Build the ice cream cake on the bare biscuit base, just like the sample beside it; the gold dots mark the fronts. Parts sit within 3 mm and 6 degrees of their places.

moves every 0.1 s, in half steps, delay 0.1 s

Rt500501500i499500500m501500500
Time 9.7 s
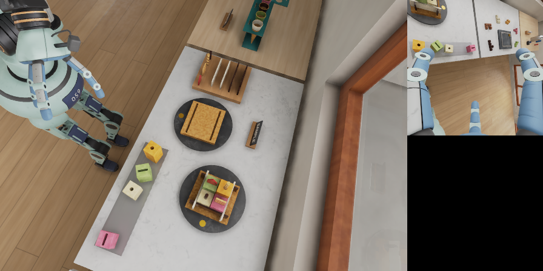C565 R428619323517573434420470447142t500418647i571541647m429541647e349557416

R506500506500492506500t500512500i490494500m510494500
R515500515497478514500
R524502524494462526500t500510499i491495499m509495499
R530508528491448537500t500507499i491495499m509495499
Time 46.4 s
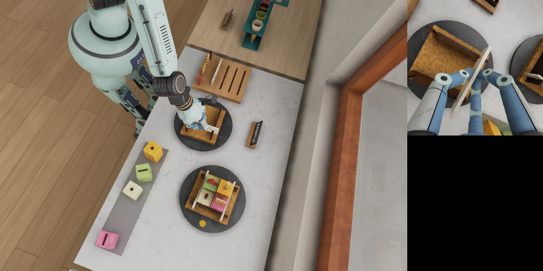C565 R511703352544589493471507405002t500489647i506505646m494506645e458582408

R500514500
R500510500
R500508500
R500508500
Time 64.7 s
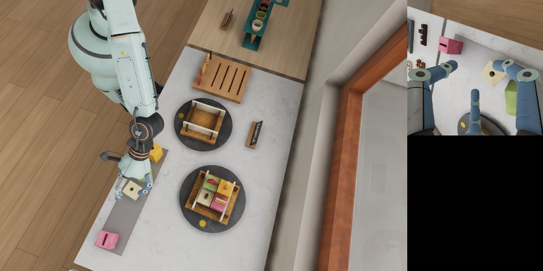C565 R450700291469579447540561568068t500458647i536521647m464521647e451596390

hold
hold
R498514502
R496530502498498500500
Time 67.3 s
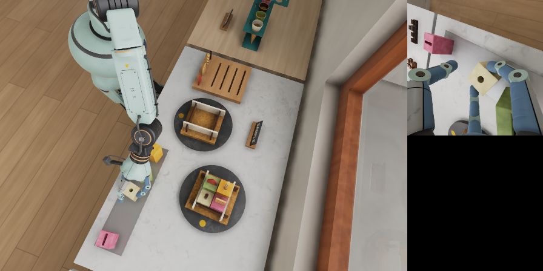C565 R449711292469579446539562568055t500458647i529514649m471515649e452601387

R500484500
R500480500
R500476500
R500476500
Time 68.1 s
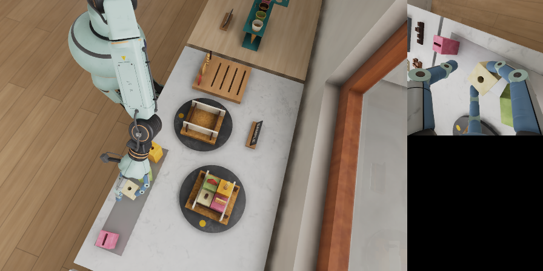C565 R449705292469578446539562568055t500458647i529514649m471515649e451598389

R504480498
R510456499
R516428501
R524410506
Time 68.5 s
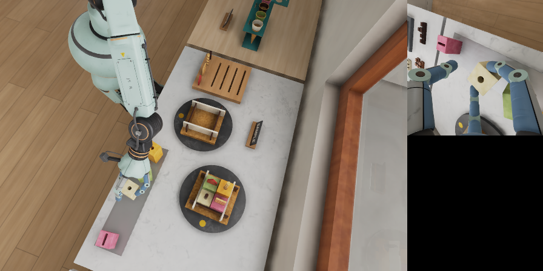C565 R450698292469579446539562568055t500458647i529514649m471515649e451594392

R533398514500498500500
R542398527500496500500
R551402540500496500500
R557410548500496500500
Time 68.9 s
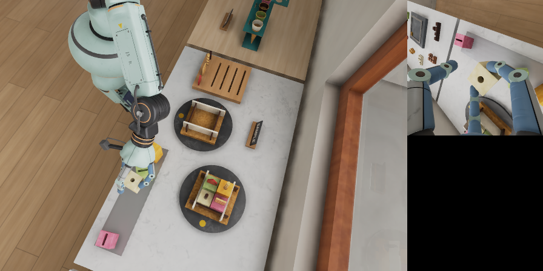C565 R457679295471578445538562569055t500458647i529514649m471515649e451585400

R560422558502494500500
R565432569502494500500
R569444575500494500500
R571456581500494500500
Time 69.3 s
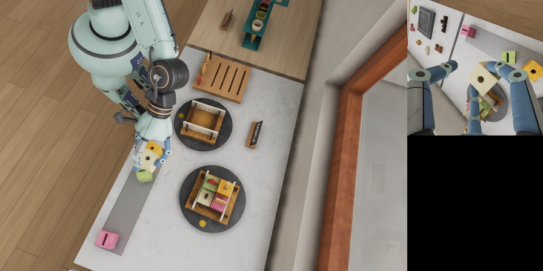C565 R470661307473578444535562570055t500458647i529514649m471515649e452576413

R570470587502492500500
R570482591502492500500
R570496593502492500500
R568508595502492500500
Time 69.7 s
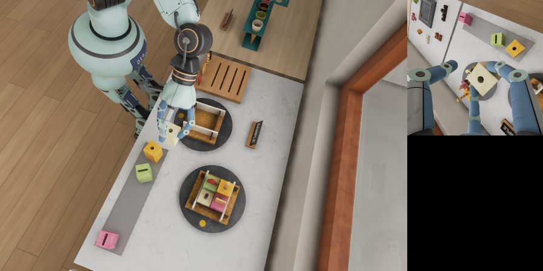C565 R488654328476578443530562572055t500458647i529514649m471515649e454569428

R563522597502494500500
R560536594502494500500
R554550592502494498500
R546562585502494498500
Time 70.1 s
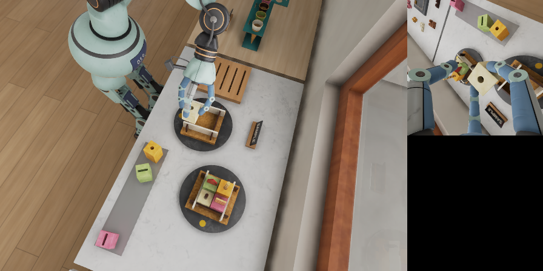C565 R501658346479579442527562574055t500458647i529514649m471515649e456568434

R537576579502494500500
R527588570500496500500
R516594555500496500500
R507592543
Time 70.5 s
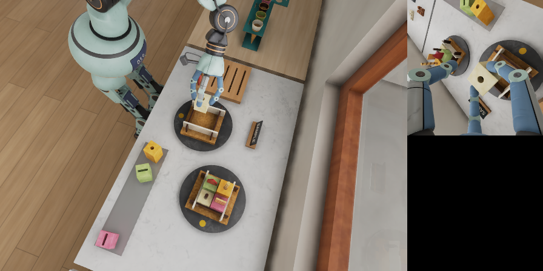C565 R510677365482578441524562575055t500458647i529514649m471515649e466573436

R500572526
R497552512
R498528504
hold
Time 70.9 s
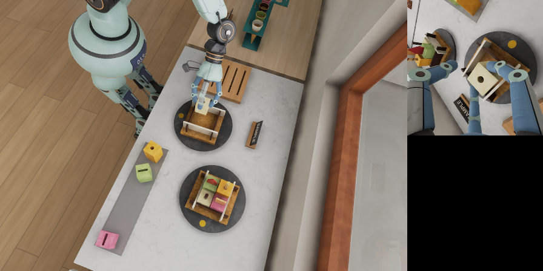C565 R510691370482578441523562575055t500458647i529514649m471515649e471576435

hold
hold
hold
R498504500
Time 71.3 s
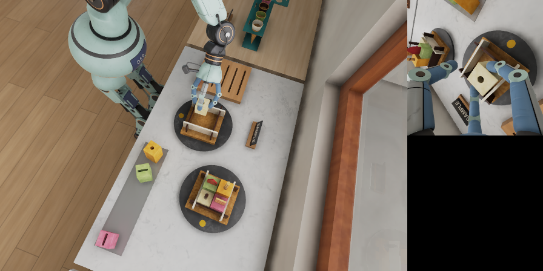C565 R510692370482579441523562575055t500458647i529514649m471515649e472577434

R496508502500498498500
R498510502
R498512500
R500514500
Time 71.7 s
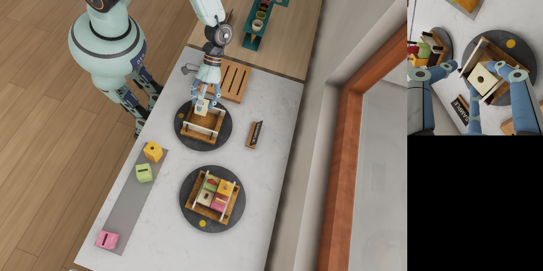C565 R510694370483579441523561575055t500458647i529514649m471515649e472577434

R500512500
R500508500
hold
hold
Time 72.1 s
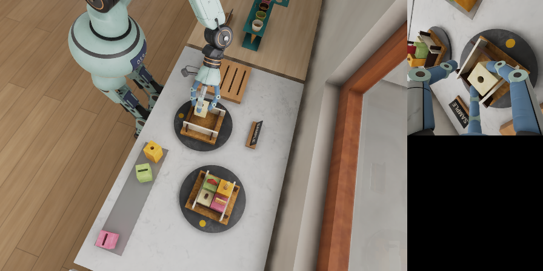C565 R510696370483579441523561575055t500458647i529514649m471515649e473578433

hold
R500512502500500502500
R500526504
R500528504
R498526504502500500500
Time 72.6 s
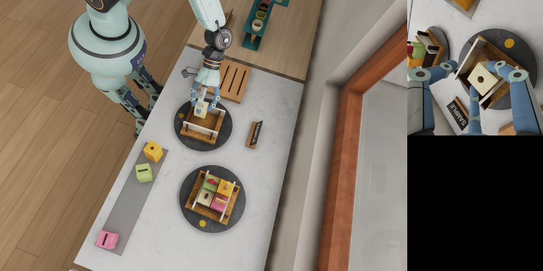C565 R510700370482579441522562575055t500458647i529514649m471515649e476581432

R498522504
R498516502
hold
R500506498i493502499
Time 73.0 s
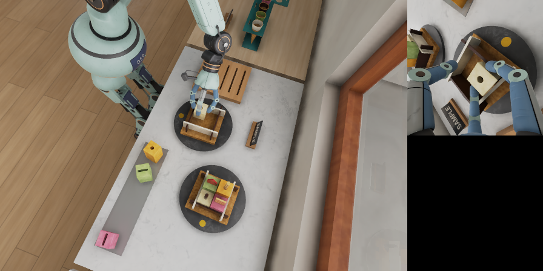C565 R509703371482579442523561576054t500458647i528512649m470514650e477582432

R500504498i494503500
Ri495504500
hold
hold
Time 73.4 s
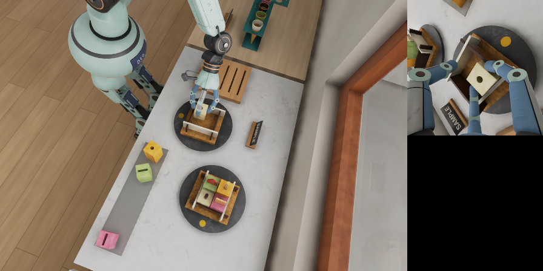C565 R509704371482579442522561576054t500458647i528511648m470514650e477582432

R498504500500502498500i496504500m509498498
R498504500500504496500i497504500
R498504500500504496500i498505501
Ri498506501
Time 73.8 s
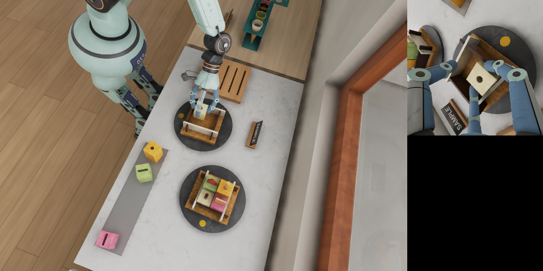C565 R509704371482580442525561576054t500458647i528510648m470514650e477582432

R500504500500502498500i498507501m508498498
Ri499507501
Ri500507501
Ri500508501m507497498
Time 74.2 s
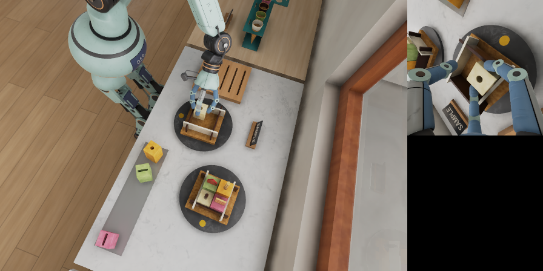C565 R509704371482580442526560575053t500458647i529509648m471514649e477582432

Ri501504501m505498499
Ri500502501m502500500
Rt500499500i500501500m499501500
Rt500496500i502502500m497502500
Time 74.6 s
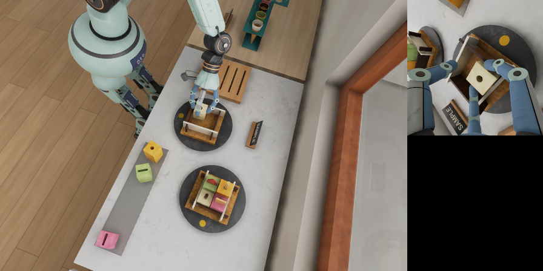C565 R509704371482580442526560575054t500458647i530509648m471513649e477582432

Rt500494500i504504500m495503499
Ri513512499m488509497
R500496500t500499500i514513499m492507498
R498478498t500505500i513514499m497504498
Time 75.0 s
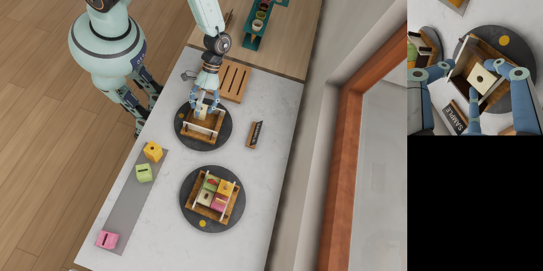C565 R509704371482580442526560575063t500453647i532509647m465517648e477582431

R495462492i509513499
R477462462i498504500m502500499
R459470429500498500500i494500501
R444480406i493497501m501500500
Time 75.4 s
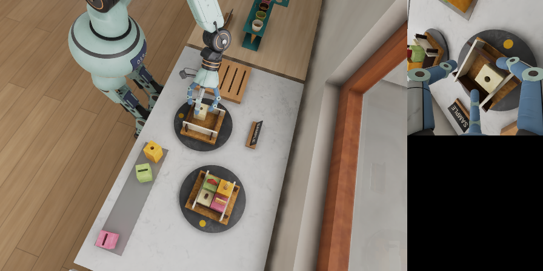C565 R507698368482580442526560575074t500457647i543524646m462521647e473579432

R439484398498498502500
R435488393498498502500
R435492391
R435494393500496500500
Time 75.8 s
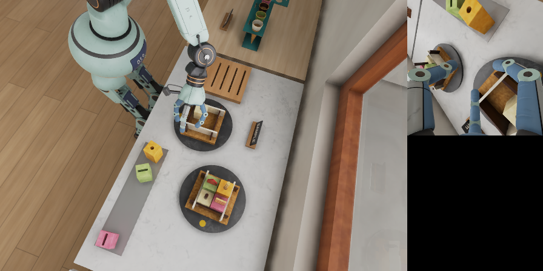C565 R494694346483580442525561576069t500457647i537521647m463521646e465578423

R437494393
R435494391498498500500
R435498393498498502500
R437498393498498502500
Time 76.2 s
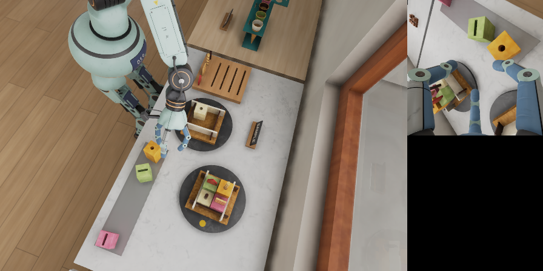C565 R479693323484580442523560576068t500458647i537521647m463521646e459580412

R437498391498498500500
R437498391498498500500
R435500391498496500500
R437502391
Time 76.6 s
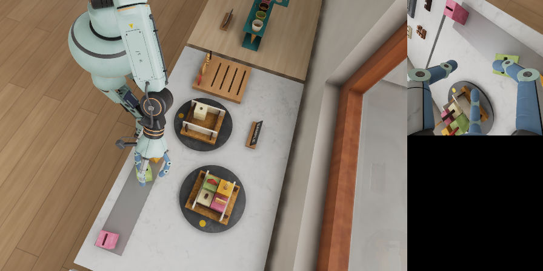C565 R462693297484580441521561577068t500458647i537521647m463521646e451589396

R435502391498498502500
R435504391498498502500
R437508391498498500500
R439510392498498500500
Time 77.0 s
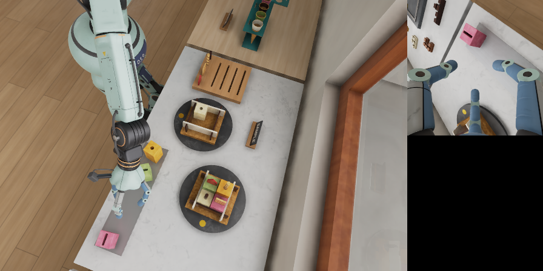C565 R448693273485579441519561577068t500458647i537521647m463521646e443602383

R441514398498498500500
R454518419498498500500
R470518444498498500500
R486512471
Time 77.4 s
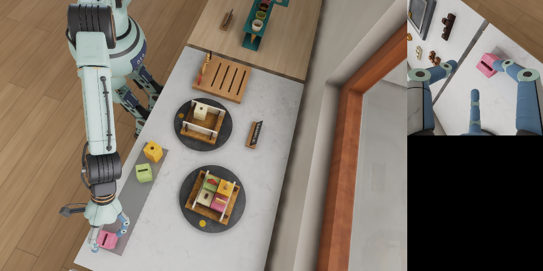C565 R435696254486579441518561577068t500458647i537521647m463521646e436620372

hold
R500500500
hold
R500502500
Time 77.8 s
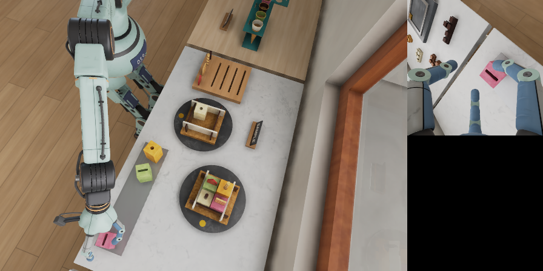C565 R434697252486579440518562577068t500458647i537521647m463521646e435622372

R500516500
R498530500
R498540500
R498544502502500500500
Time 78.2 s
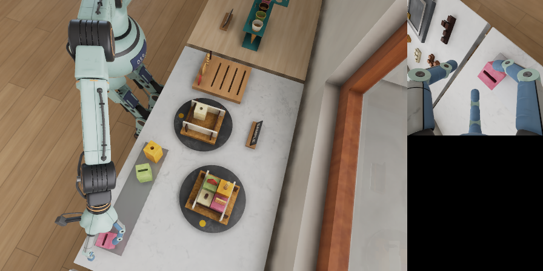C565 R434701251486579440518562577068t500458647i537521647m463521646e435625371

R498536502
R500522500
R500512500
hold
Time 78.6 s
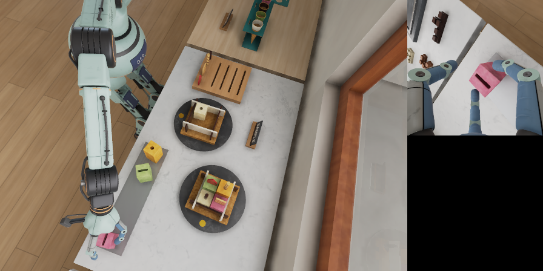C565 R434708252486579441518561577068t500458647i537521647m463521646e435628370

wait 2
Ri494496502m506497502
hold
Ri493496501m507496501
Ri491495500m509495500
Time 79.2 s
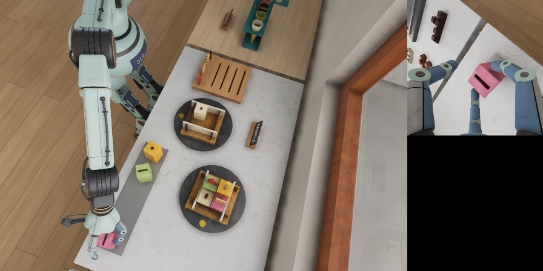C565 R434708252486579441518561577063t500458647i533519648m467519648e435628370

Ri490495499m509495499
Ri490495499m509495499
Ri489495497m510495498
Ri490497498m510497498
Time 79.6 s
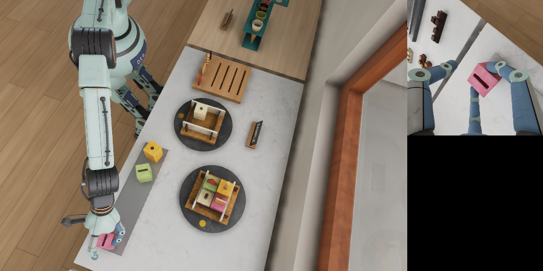C565 R434708252486579441518561577055t500458647i528514649m471515649e435628370

hold
Ri491499498m509499498
hold
hold
R500496500
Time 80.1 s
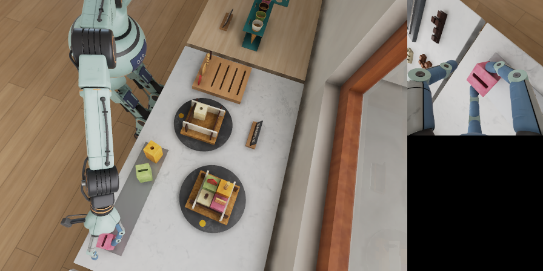C565 R434708252486579441518561577053t500458647i527514649m472514649e435628370

R500490500
R500484500
R500478500
R500476502
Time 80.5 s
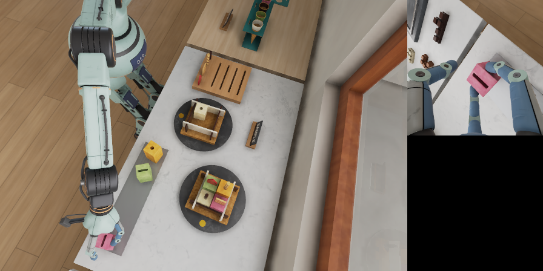C565 R434705252486579441518561577053t500458647i527514649m472514649e435626370

R500478502
R500484500
hold
hold
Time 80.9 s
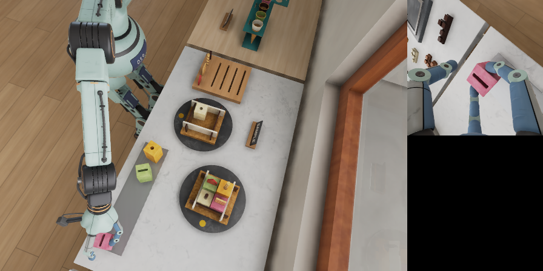C565 R434702252486579441518561577053t500458647i527514649m472514649e435624371

hold
R505482508
R515464521
R529450544500502500500
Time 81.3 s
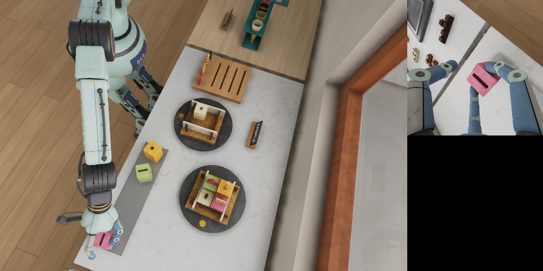C565 R435699253486579441518561577053t500458647i527514649m472514649e435623371

R541446567
R554450584502502500500
R560458592502502500500
R563468597502504500500
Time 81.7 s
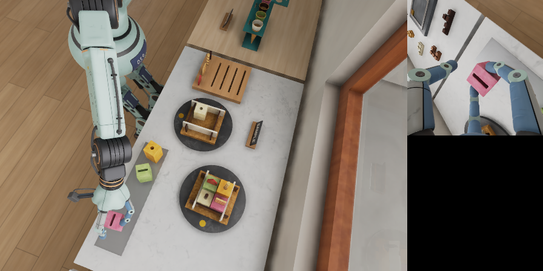C565 R446688270485579441519561577053t500458647i527514649m472514649e443599384

R563474599
R563478599502502500500
R565482599502502500500
R565486601504504500500
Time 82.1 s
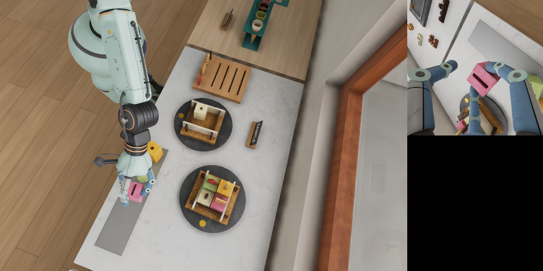C565 R459683289484579441521561576053t500458647i527514649m472514649e448589395

R565488601
R567490601502504500500
R565492603
R565494601502502500500
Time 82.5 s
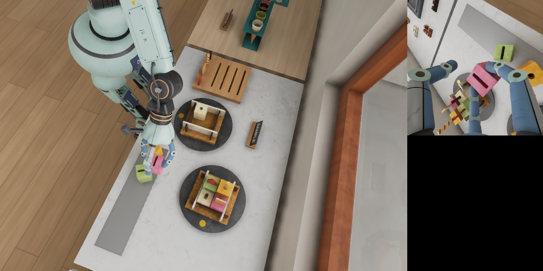C565 R473681311483580442522561576053t500458647i527514649m472514649e454580409

R565496601502502500500
R565500601502504500500
R567502601
R565504599504504500500
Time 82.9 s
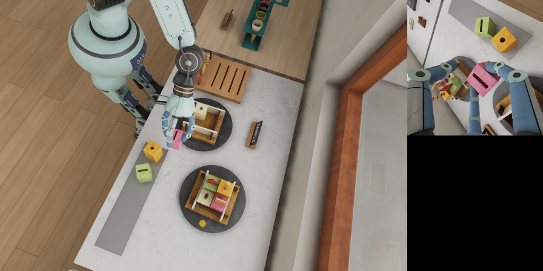C565 R488680333482580442524560576053t500458647i527514649m472514649e458574421

R565506599
R562512592502502500500
R553518580502502500500
R536524555
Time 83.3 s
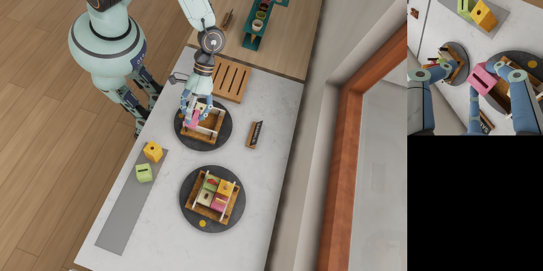C565 R503682355481580444525560576053t500458647i527514649m472514649e464574430

R518528527
R507520511
hold
hold
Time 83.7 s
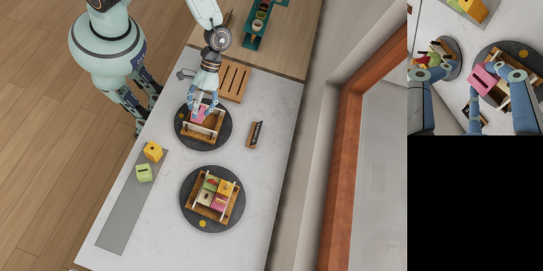C565 R506686359481581444526559576053t500458647i527514649m472514649e467575431

hold
hold
R498510498502500500500
R498518496504498500500
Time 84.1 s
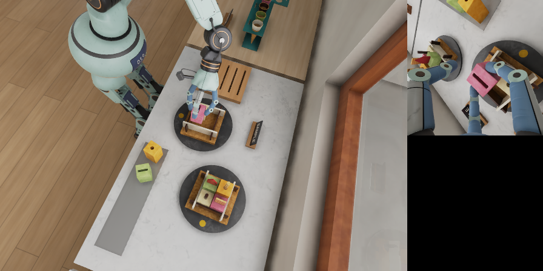C565 R506687359481581445526559577053t500458647i527514649m472514649e467576430

R500518498
R502512500
R502508504
R502508506
